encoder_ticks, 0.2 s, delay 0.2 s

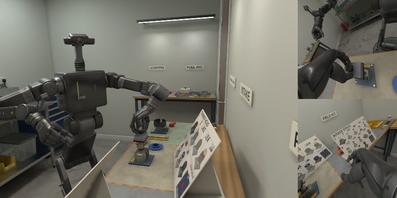R joints -8 74 5 123 56 -36 90, 464 -314 1100, 41 71 -57, 86 -50 -1, 28, tips 15 17 124, 15 77 125, 6 44 74, -10 40 66, -21 39 59. L joints 81 15 -74 54 113 -90 -82, 516 36 1049, 0 -3 -100, 51 86 -2, 31, tips 17 -24 124, 24 -70 125, 6 -71 125, -10 -40 58, -22 -41 52. Torso joints 382. Base. Camera 1265 -632 1420, -70 69 -20, 70 71 -3
1960,2893,2110,3446,2681,1639,3068,28,15,17,124,15,77,125,6,44,74,-10,40,66,-21,39,59,2969,2223,1205,2663,3334,1023,1110,31,17,-24,124,24,-70,125,6,-71,125,-10,-40,58,-22,-41,52,382,0,0,2048

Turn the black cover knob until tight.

1958,2894,2112,3445,2683,1640,3066,28,15,17,124,15,77,125,6,44,74,-10,40,66,-21,39,59,2968,2402,1140,3008,3150,1377,1781,35,15,-21,124,24,-71,125,6,-71,125,-10,-40,63,-22,-40,57,382,0,0,2048
